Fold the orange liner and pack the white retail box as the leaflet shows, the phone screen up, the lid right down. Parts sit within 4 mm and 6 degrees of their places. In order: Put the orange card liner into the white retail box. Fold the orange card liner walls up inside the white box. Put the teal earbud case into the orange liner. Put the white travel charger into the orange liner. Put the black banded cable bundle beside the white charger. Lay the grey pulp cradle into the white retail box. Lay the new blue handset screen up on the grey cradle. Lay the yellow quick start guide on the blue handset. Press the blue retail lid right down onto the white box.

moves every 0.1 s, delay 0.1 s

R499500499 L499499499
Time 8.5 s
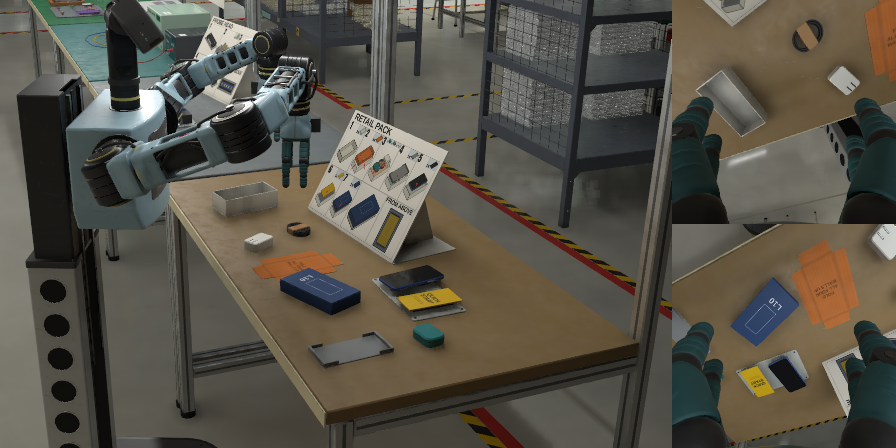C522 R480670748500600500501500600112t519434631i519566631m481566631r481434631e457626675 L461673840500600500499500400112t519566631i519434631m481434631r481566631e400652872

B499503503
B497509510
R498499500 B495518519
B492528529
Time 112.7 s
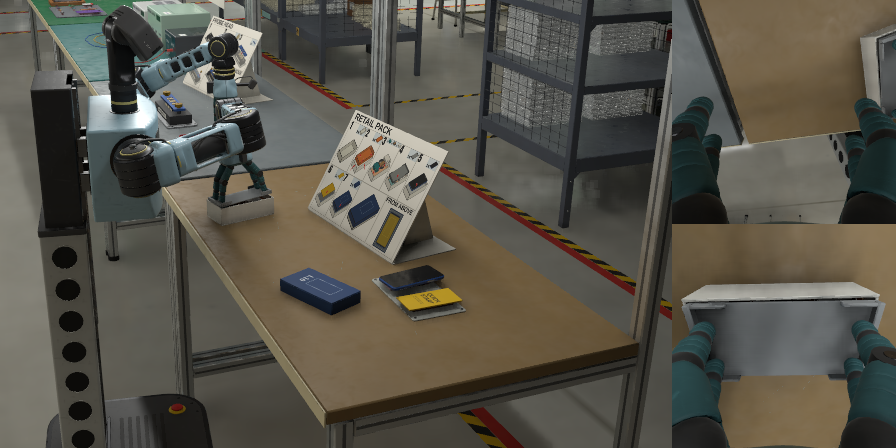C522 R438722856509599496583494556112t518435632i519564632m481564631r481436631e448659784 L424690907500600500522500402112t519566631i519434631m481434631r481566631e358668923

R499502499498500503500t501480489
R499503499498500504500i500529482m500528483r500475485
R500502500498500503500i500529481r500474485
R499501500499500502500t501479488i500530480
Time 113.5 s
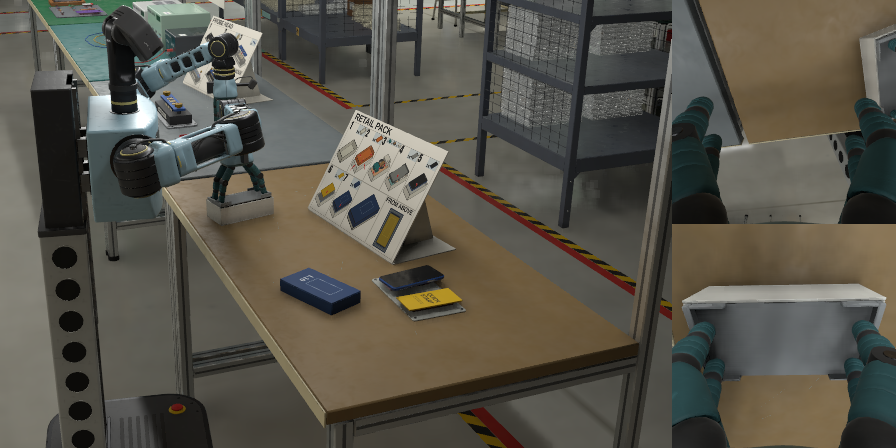C522 R437723857505600493583500556112t519436631i519564632m481565631r481436631e447660785 L424690907500600500522500402112t519566631i519434631m481434631r481566631e358668923

R500501499505500503500i500531480r500472483
R500502498506500504500
R500502497506500504500t501477488
R500503497i500532480m500530482r500471483
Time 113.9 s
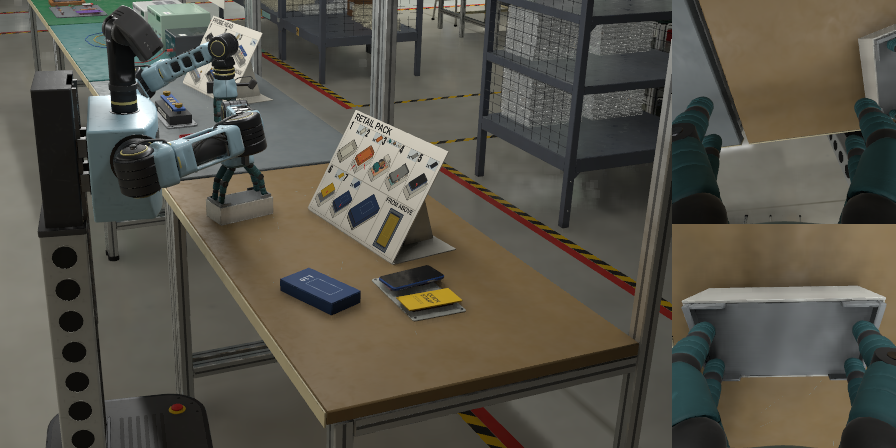C522 R437724857502600498583500556112t519436631i519564631m481565631r481436631e448660783 L424690907500600500522500402112t519566631i519434631m481434631r481566631e358668923

R500503498t501477487
R500504499i500532479m500530481r500471482
R499504499t500476486i500533478m500531480
R499505498m500531479r500470480
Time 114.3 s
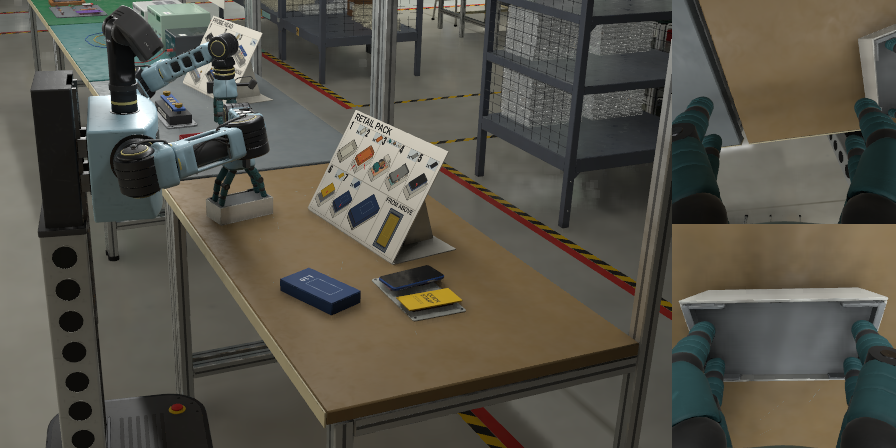C522 R438725857500600501583500556112t519435631i519564632m481564633r481436633e450661781 L424690907500600500522500402112t519566631i519434631m481434631r481566631e358668923

R499505498i500534477
R500505498t500476486m500532478
R499505499r500470479
R499503499i500535476m500533478
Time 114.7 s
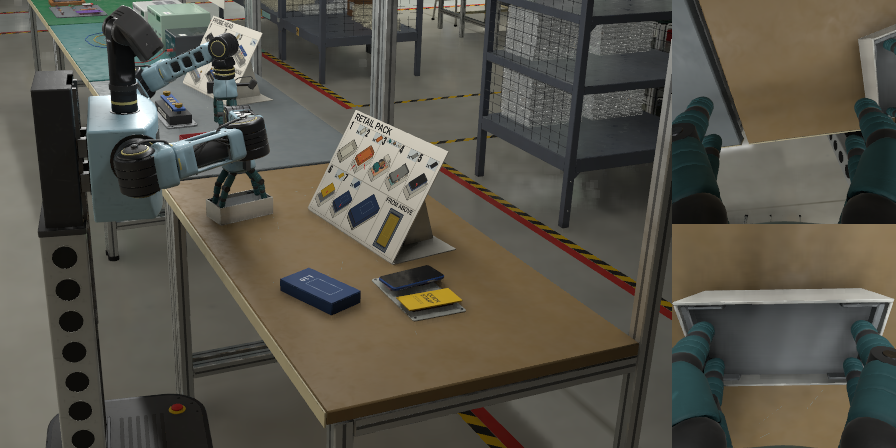C522 R438727857500600501583500556112t519435631i519564632m481564632r481435632e450662781 L424690907500600500522500402112t519566631i519434631m481434631r481566631e358668923

hold
Ri500536476
Ri500536475m500534478
Rt500475486
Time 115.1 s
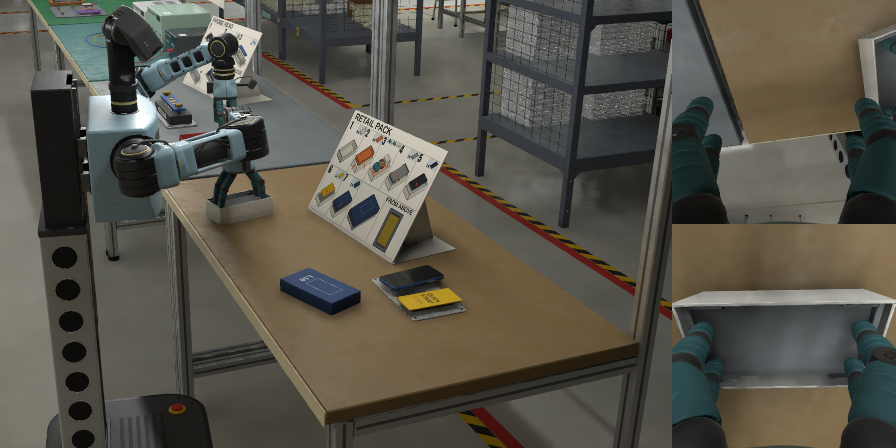C522 R437727857500600500583500556112t519435632i519564632m481564631r481435631e450662781 L424690907500600500522500402112t519566631i519434631m481434631r481566631e358668923

Rt500475485i500536474r500469481
Rt500494497i500509495m500507497r500496498
Rt500503500i500496500m500494501r500508502
Rt500508502i500488502m500486503r500515503
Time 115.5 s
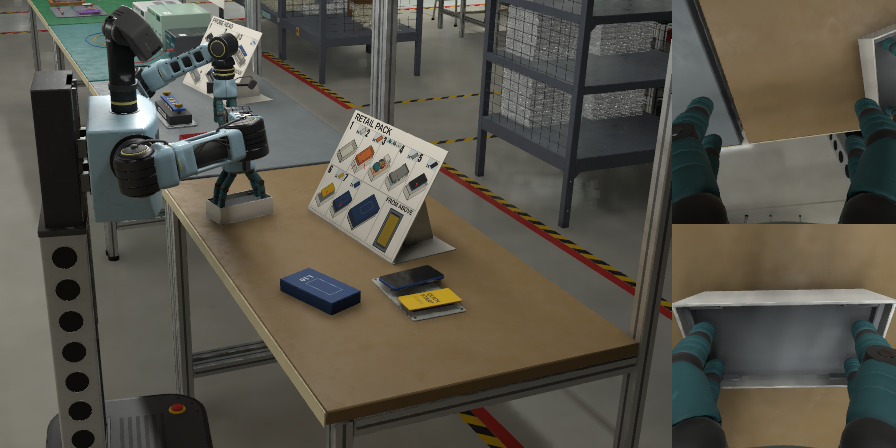C522 R437727857500600500583500556112t519436632i519564632m481564631r481436631e450662781 L424690907500600500522500402112t519566631i519434631m481434631r481566631e358668923

Rt500509503i500486504m500484504r500517504
R499498499t500508502i500487503m500487503r500514503
R499497498t500506501m500491501
Ri500494500
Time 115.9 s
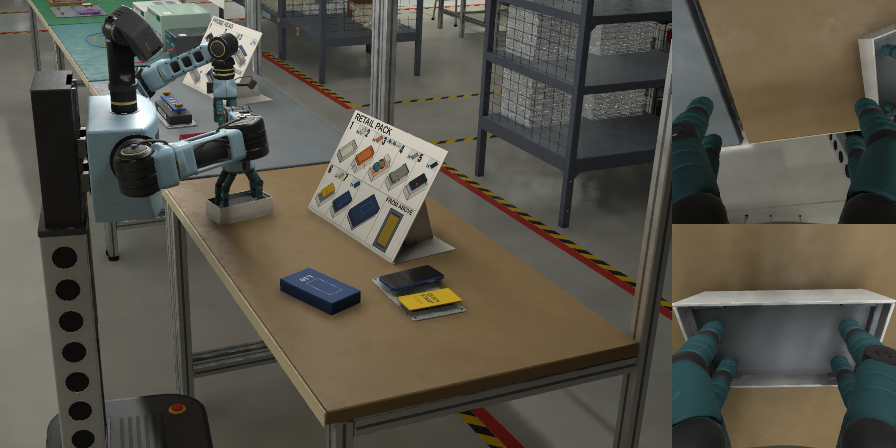C522 R437727857500600501583500556092t519444634i519553635m481551635r481449634e450662781 L424690907500600500522500402112t519566631i519434631m481434631r481566631e358668923

R500498499t500503500i500495500m500495500r500505500
Rt500492497i500512496m500513496r500485496
Rr500483496
Rm500513497r500487497
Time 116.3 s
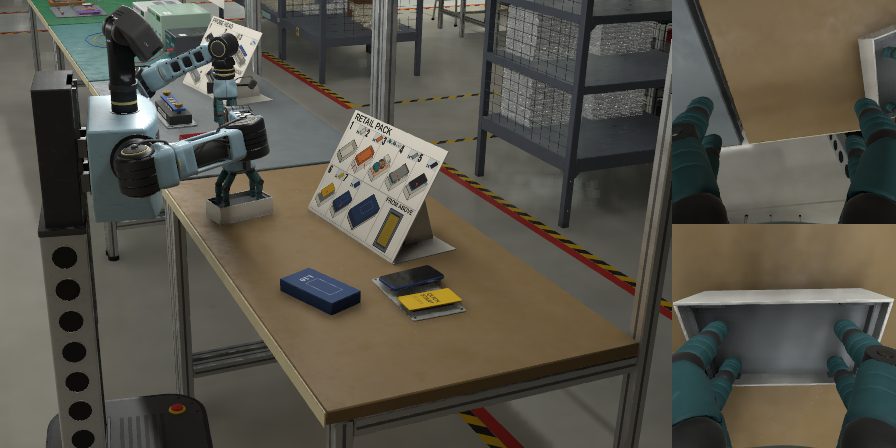C522 R438726857500600501583500556094t519443633i519554634m481552633r481447633e450662781 L424690907500600500522500402112t519566631i519434631m481434631r481566631e358668923

Ri500505498
hold
R499496499
R499486499
R499475499
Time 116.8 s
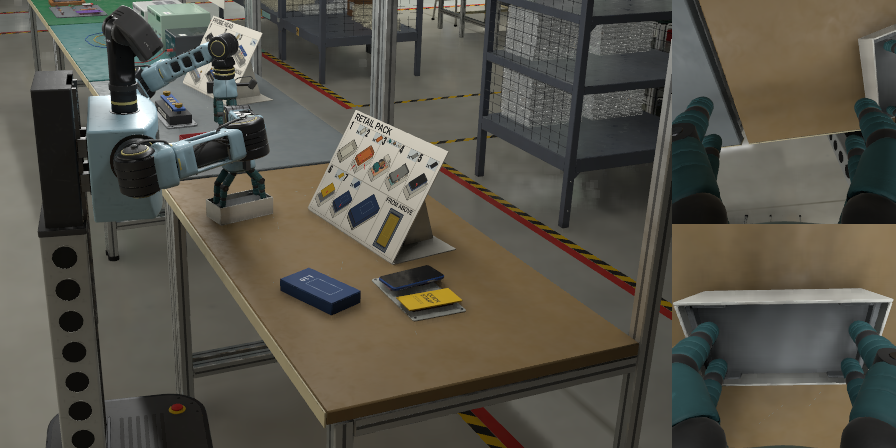C522 R438726857500600501583500556107t519439631i519561631m481561631r481438631e450662781 L424690907500600500522500402112t519566631i519434631m481434631r481566631e358668923

R499464499
R499459499
R500460498
R500468498
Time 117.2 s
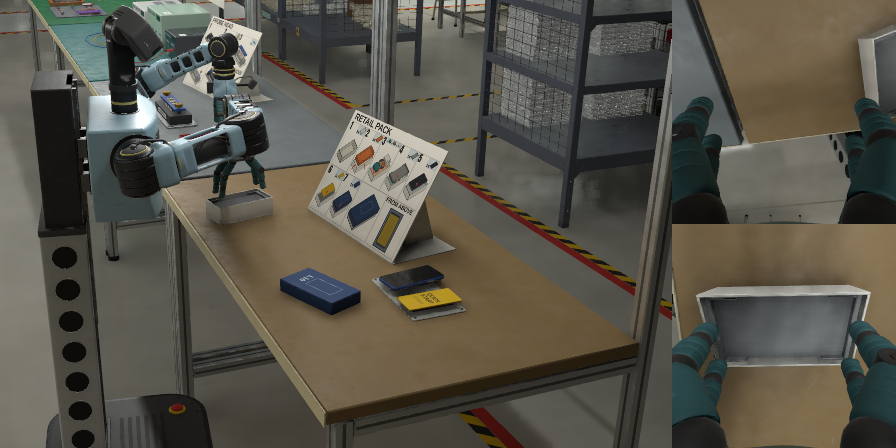C522 R437715857500600501583499556107t519439631i519561631m481561631r481438631e450657780 L424690907500600500522500402112t519566631i519434631m481434631r481566631e358668923

R499479498
R499489499
hold
hold
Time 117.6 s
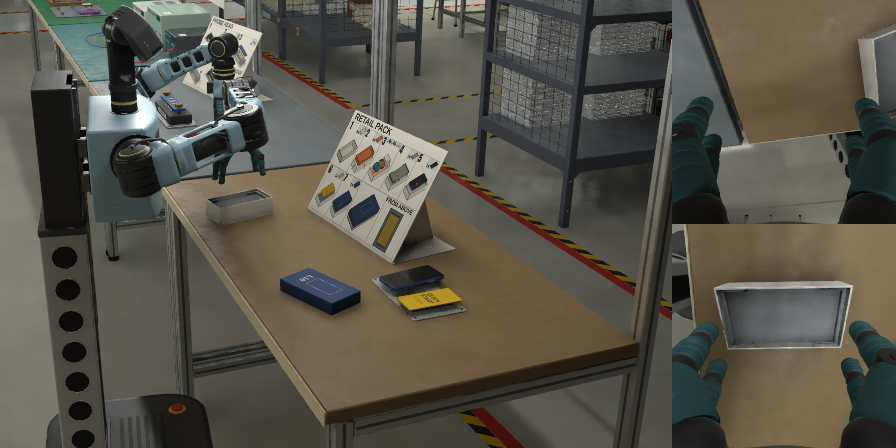C522 R437709857500600501583500556107t519439631i519561631m481561631r481438631e449655780 L424690907500600500522500402112t519566631i519434631m481434631r481566631e358668923

hold
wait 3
R500500497
hold
hold
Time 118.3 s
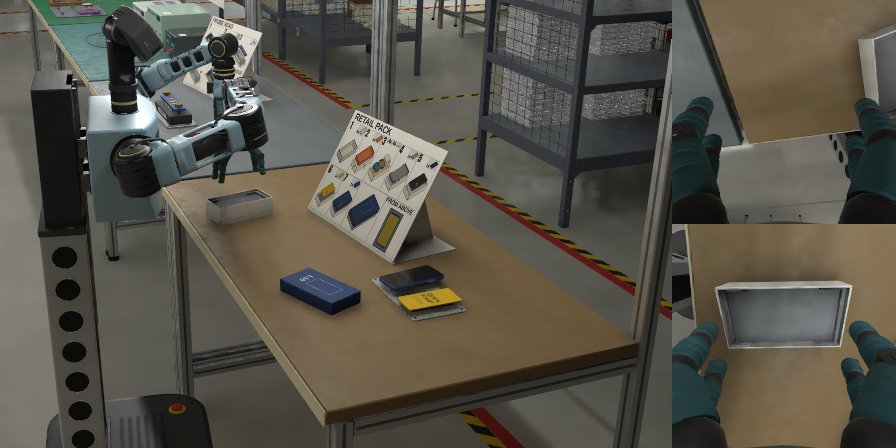C522 R438709856500600501583500556107t519439631i519561631m481561631r481438631e450655780 L424690907500600500522500402112t519566631i519434631m481434631r481566631e358668923

hold
hold
hold
B500497505
B499491516
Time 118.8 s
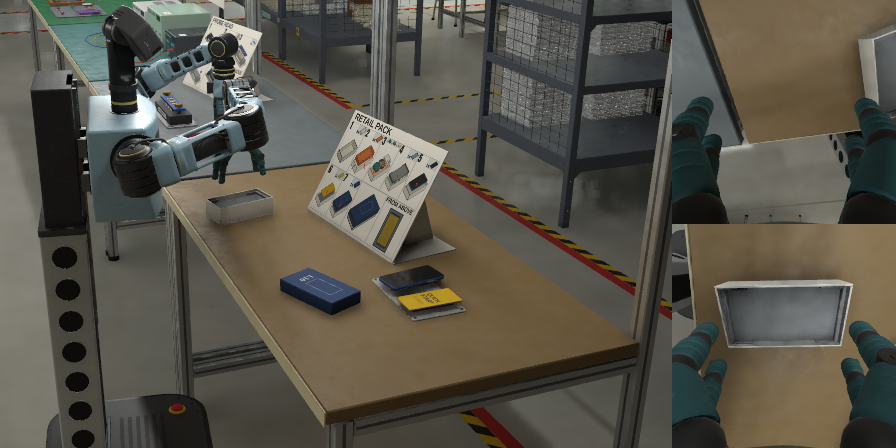C522 R438709856500600501583500556107t519439631i519561631m481561631r481438631e450655780 L424690907500600500522500403112t519566631i519434631m481434631r481566631e358668923

R499499498 B499483531
B499475545
B499468557
B498463566
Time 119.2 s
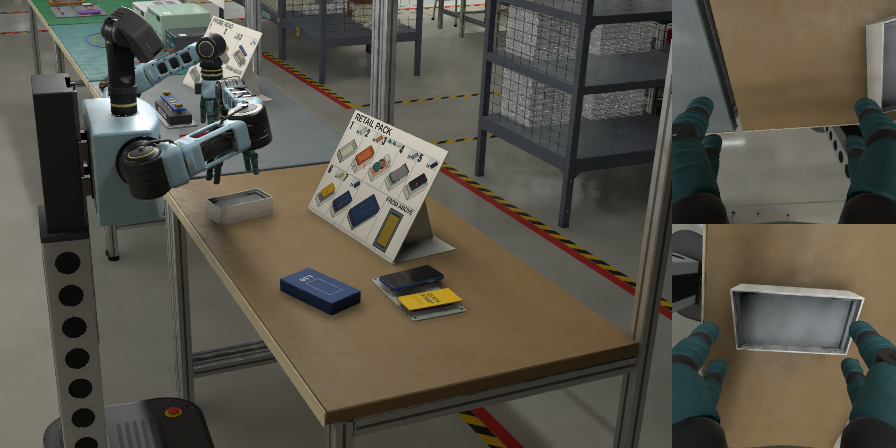C522 R432709856500600501577500564107t519439631i519561631m481561631r481438631e452655780 L414690904500600500532500405112t519566631i519434631m481434631r481566631e348668916

B498460573
B499459576
B499459575
B499461571
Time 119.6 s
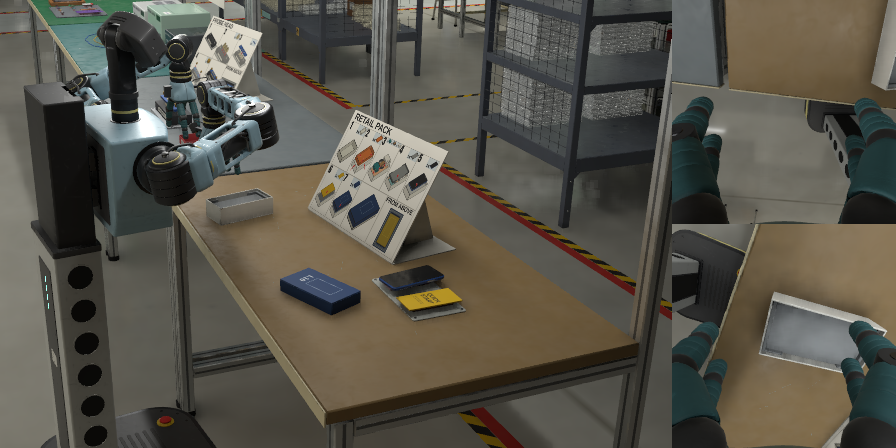C522 R420709851500600501559500580107t519439631i519561631m481561631r481438631e457655783 L391690894500600500554500416112t519566631i519434631m481434631r481566631e323668888

B499464564
B499470554
B499477542
B499485527
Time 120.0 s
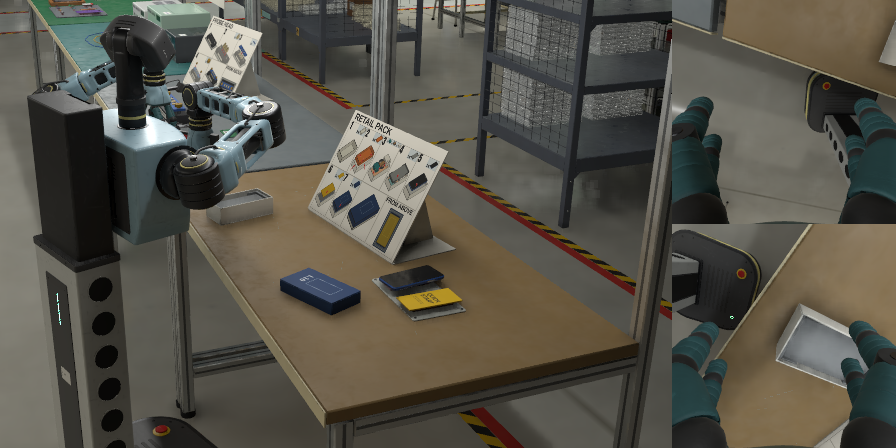C522 R414709847500600501547500588107t519439631i519561631m481561631r481438631e460655786 L378690885500600500566500425112t519566631i519434631m481434631r481566631e313668871

B499493512
hold
hold
hold
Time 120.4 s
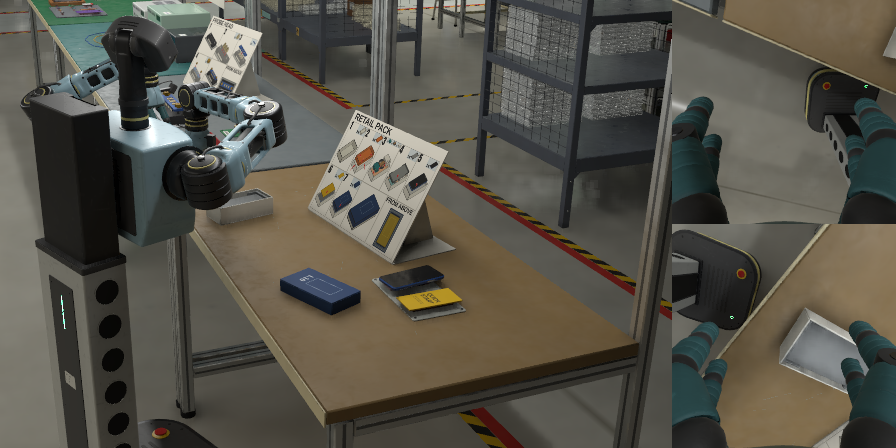C522 R412709846500600501544500590107t519439631i519561631m481561631r481438631e461655786 L375690883500600500568500427112t519566631i519434631m481434631r481566631e309668864

hold
R510500491500504500500r500501500
R521501484500509500500t500501500i500498500m500499500
R538502474500517500500t500505501i500492502m500493502r500507502
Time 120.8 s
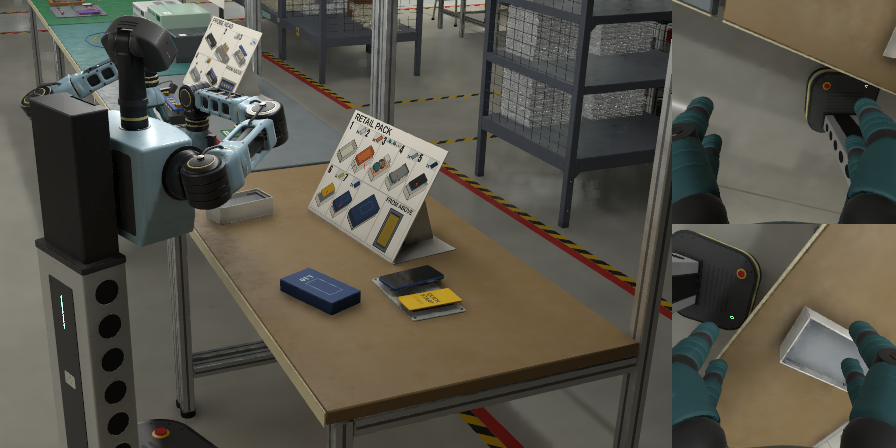C522 R414709845500600501547500589106t519439631i519561631m481561631r481439631e463655785 L375690883500600500568500427112t519566631i519434631m481434631r481566631e310668864

R552502466500522500500t500501500i500499500m500499500r500501500
R562503459500527500500t500503501i500495501m500495501r500506501e555495458
R568503455499529500500t500499499i500501499m500502499r500498499
R570503453499531500500t500503501i500495501m500496501r500504501
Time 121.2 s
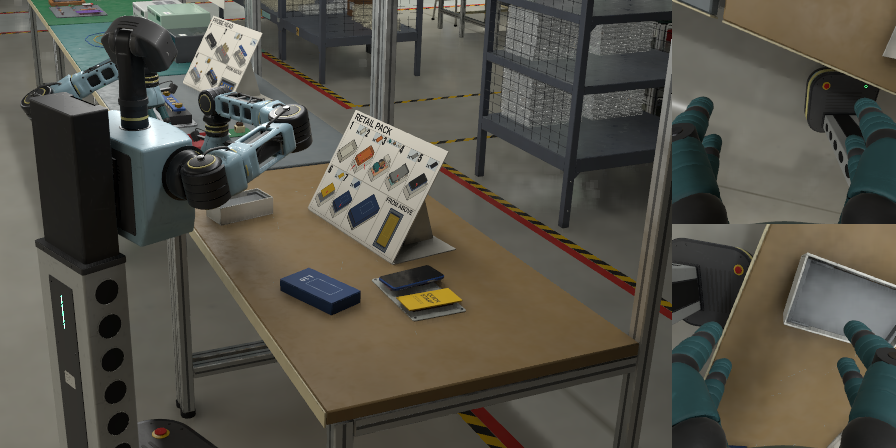C522 R429710836500600502564499576099t519442632i519557632m481557632r481443632e476655777 L375690883500600500568500427112t519566631i519434631m481434631r481566631e309668864

R571503452499531500500t500499499i500502499m500502499r500498499
R571504451499532500500t500503501i500496501m500496501r500505501
R571504451499532500500t500499499i500502499m500502499r500498499
R571504451498532500500t500503501i500495501m500496501r500504501e530503432
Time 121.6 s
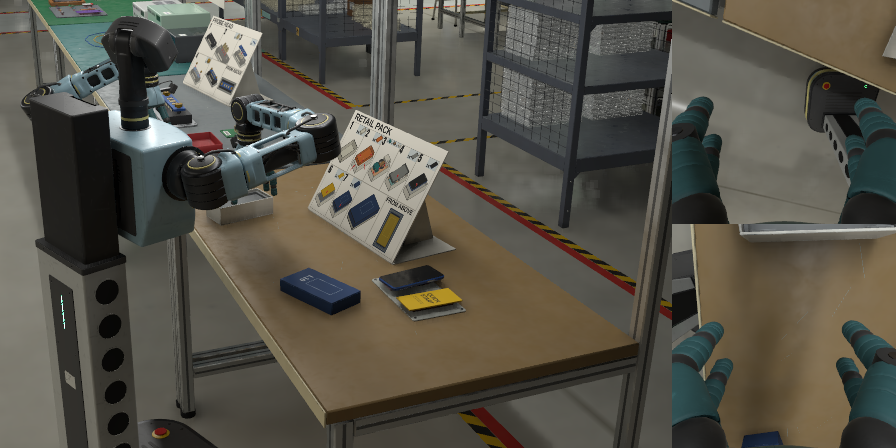C522 R454711820500600502588499547096t519443632i519555632m481556632r481445632e495655754 L375690883500600500568500427112t519566631i519434631m481434631r481566631e309669864

R571504452498531500500t500500499i500502499m500501499r500499499e523503432
R571504452498531500500t500502500i500496500m500497500r500503500e517504432
R571504452499531500500t500500499i500502499m500500499r500499499e512508433
R572504452499532500500t500503500i500496500m500496500r500504500e507509435
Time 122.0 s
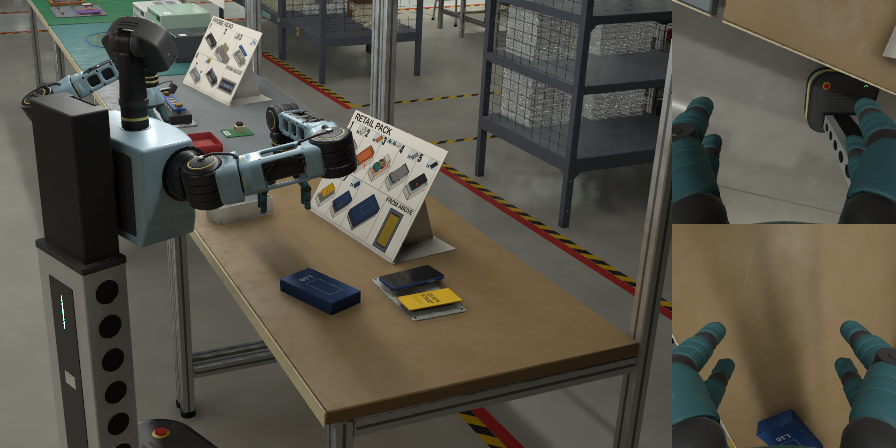C522 R475712805500600501599500516093t519444631i519554632m481555632r481446632e501656732 L375690883500600500568500427112t519566631i519434631m481434631r481566631e309669864

R572504451499532500500t500500499i500501500m500501500r500499500e502510439
R572504451499532499500t500499500i500502500m500501500r500499500e498510444
R572504452499532499500t500499500i500502499m500501499e495510450
R572504452499532499500e493508456
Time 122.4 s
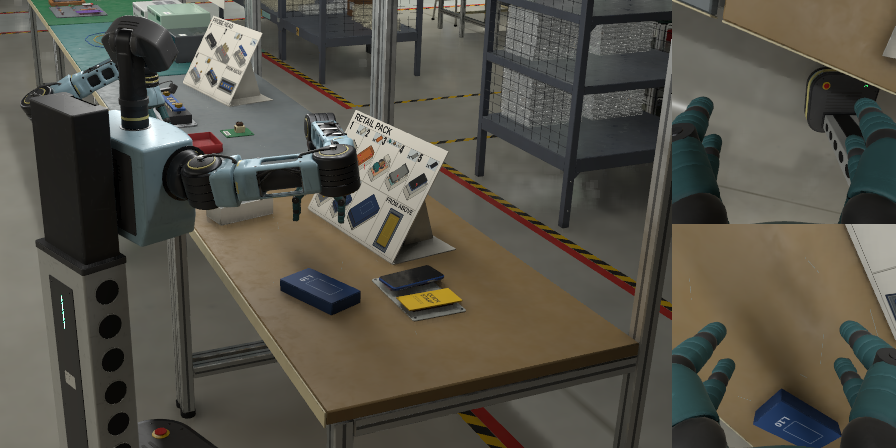C522 R495713793499600501599501486094t519444631i519554632m481555632r481446632e501659718 L375690883500600500568500427112t519566631i519434631m481434631r481566631e309669864

R572504452499531499500m500501500r500499500e492507462
R572503452499531500500t500505501i500494501m500495501r500505501
R572504452499531500500t500502500i500499500m500498500r500502499
R572504452499532499500t500503500i500494501m500494500r500504500
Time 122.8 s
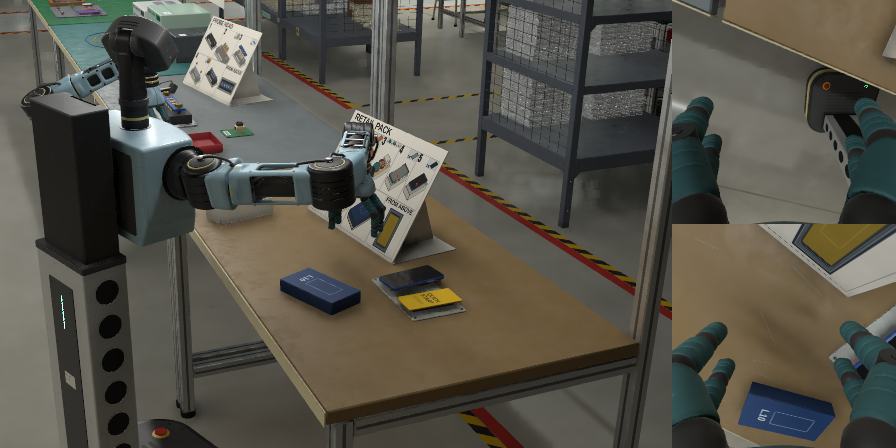C522 R520715777499600501587501451089t519447632i519552631m481553632r481448632e499662703 L375690883500600500568500427112t519566631i519434631m481434631r481566631e309668864

R572504451499532499500t500500499i500501500m500500499r500500499
R572504451499532499500i500501500
R569506453499531499500i500501500
R559513459499527499500
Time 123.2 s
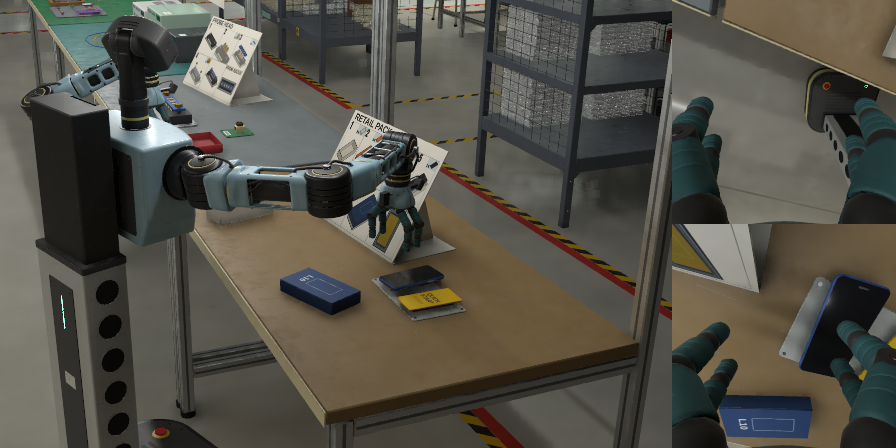C522 R542716762499600501566501425088t519448631i519552631m481552631r481448631e498664700 L375690883500600500568500427112t519566631i519434631m481434631r481566631e309668864

R547520468499521498500e503501508
R531527478499513498500e502505505
R518529487500507498500e502504505
R508523494e501505502
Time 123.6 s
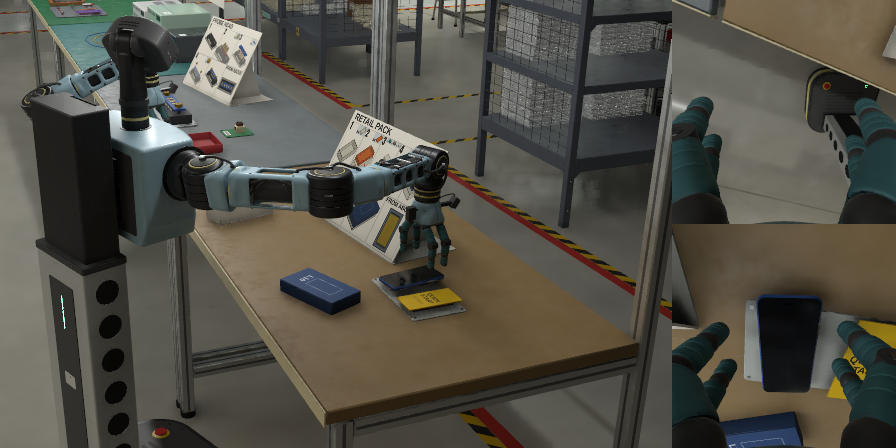C522 R554724754499600500551501414088t519447631i519552631m481552631r481448631e498665701 L376690883500600500568500427112t519566631i519434631m481434631r481566631e309668864

hold
hold
hold
hold
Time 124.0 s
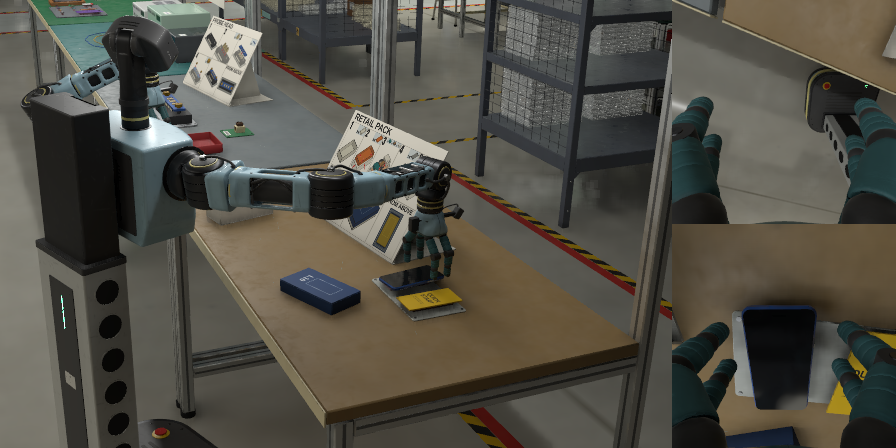C522 R555727754500600500550500413088t519447631i519552631m481552631r481448631e498666701 L375690883500600500568500427112t519566631i519434631m481434631r481566631e309668864

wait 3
R499499500
hold
hold
R499500501
R499503501
R499505501
R499507501
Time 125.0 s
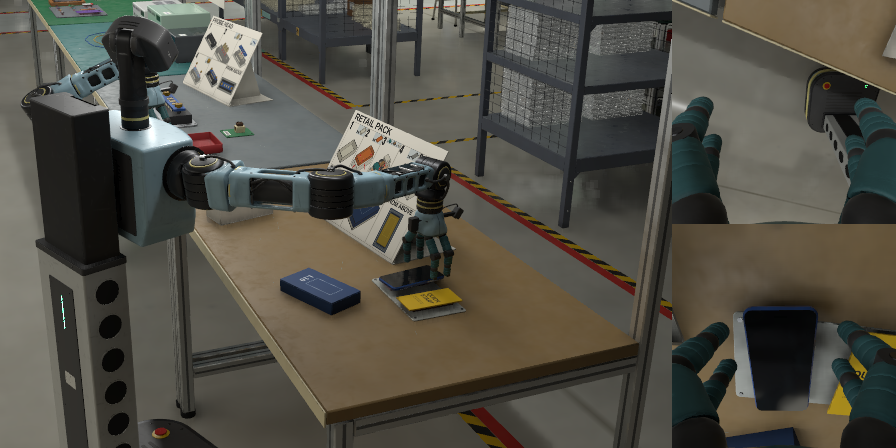C522 R555727754500600500550500414088t519447631i519552631m481552631r481448631e498666702 L375690883500600500568500427112t519566631i519434631m481434631r481566631e309668864

R499507501
R499507500
R499507500
R499507499
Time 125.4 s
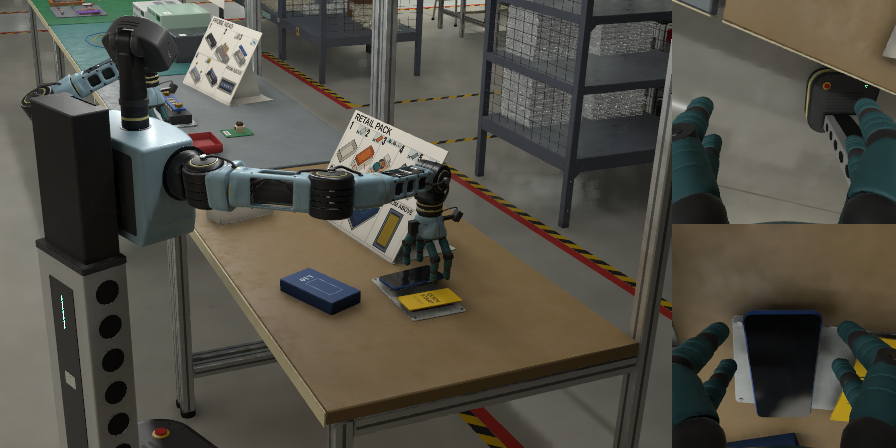C522 R554730754500600500550500413088t519447631i519552631m481552631r481448631e499667702 L375690883500600500568500427112t519566631i519434631m481434631r481566631e309668864

R499507499
R499506499
hold
hold
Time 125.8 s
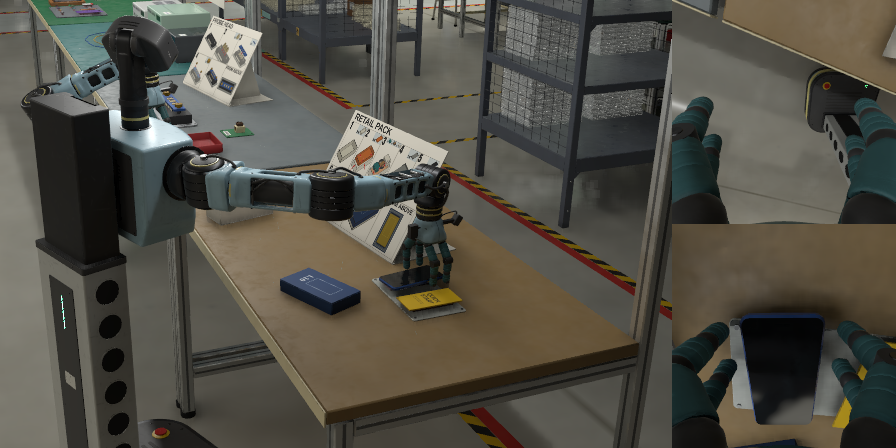C522 R554732754500600500550500414088t519447631i519552631m481552631r481448631e499667702 L375690883500600500568500427112t519566631i519434631m481434631r481566631e309668864

hold
hold
Rt500509500i500494499m500492500r500507500
Rt500513501i500489500m500487501r500512500
Rt500513500i500489500m500487500r500512500
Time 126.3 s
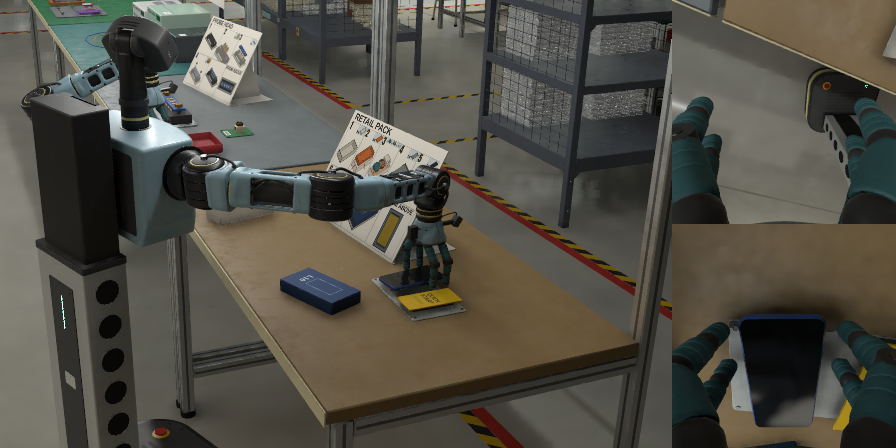C522 R554732754500600500550500414085t519450631i519551631m481551631r481449631e499667702 L375690883500600500568500427112t519566631i519434631m481434631r481566631e309668864

Rt500505500i500490500m500495500r500505500
Rt500499500i500500499m500501500r500505500
Rt500504500i500495500m500494500r500506500
Rt500511499i500486499m500484499r500515499
Rt500517498i500475497m500475496r500524496
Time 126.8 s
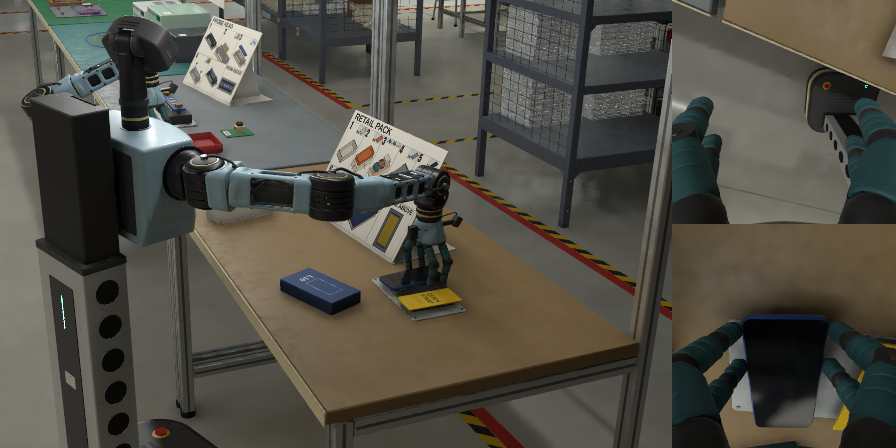C522 R554733754500600500550500413067t519460631i519543631m481542631r481459631e499667702 L375690883500600500568500427112t519566631i519434631m481434631r481566631e309668864

Rt500517498i500474497m500474496r500525496
Rt500516498
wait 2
R499484500
R498469501
R491454506
R481449512500499500500
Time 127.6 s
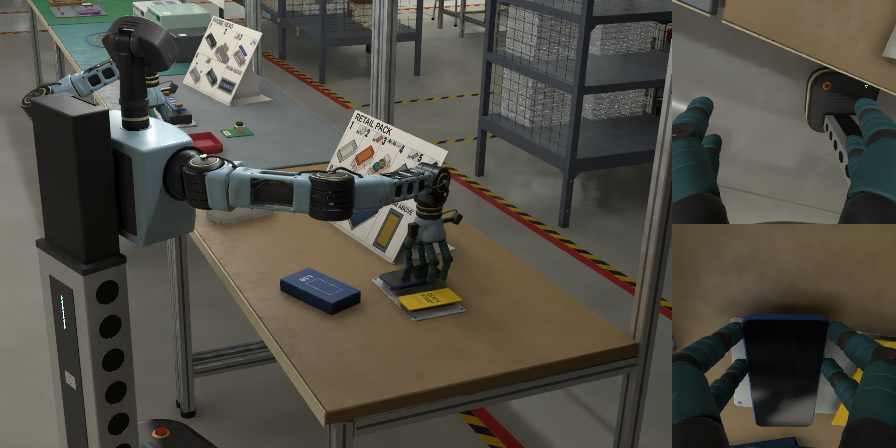C522 R554728755500600501550500414064t519461631i519541631m481541631r481460631e498666701 L376690883500600500568500427112t519566631i519434631m481434631r481566631e309668864

R464458524500498499500
R449471535e498492497
R439484544501497499500e500492502
R435492550501497499500
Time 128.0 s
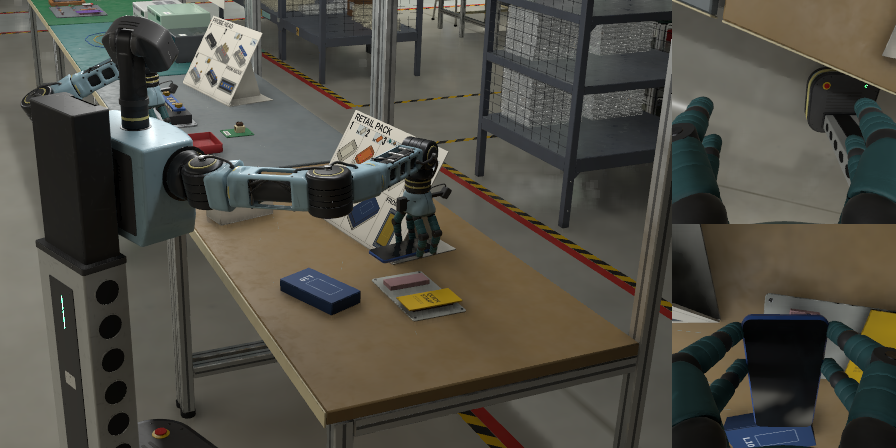C522 R546716760502600501551500414064t519461631i519541631m481541631r481460631e498664700 L376690883500600500568500427112t519566631i519434631m481434631r481566631e309668864

R435497554
R436501557501498499500
R438503559
R439504561502499499500e509493543
